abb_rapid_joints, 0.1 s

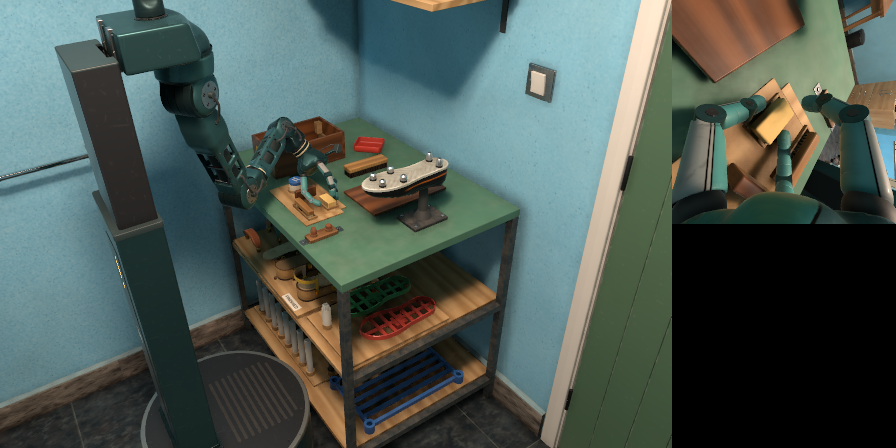R joints -35 14 99 -38 -93 158, 450 64 35, 2 -76 -65, -85 -36 39, 50, tips 0 -33 153, 28 16 152, -30 17 153. Torso joints 649. Base. Camera -256 -1260 913, 40 73 -55, 86 -51 -5
MoveAbsJ [-35.0,14.4,98.9,-37.8,-93.3,158.3], vmax, fine, tool0;
g_MoveTo 50.4;
Set_thumb [0.0,-33.1,152.7];
Set_index [28.1,16.2,152.4];
Set_middle [-30.3,17.5,153.1];
Set_torso [648.7];
Set_base [0.0,0.0,0.0];

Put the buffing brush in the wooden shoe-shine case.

MoveAbsJ [-35.2,14.5,99.1,-37.9,-93.6,158.3], vmax, fine, tool0;
g_MoveTo 51.1;
Set_thumb [0.0,-36.2,152.7];
Set_index [31.2,17.9,152.3];
Set_middle [-30.7,17.2,152.6];
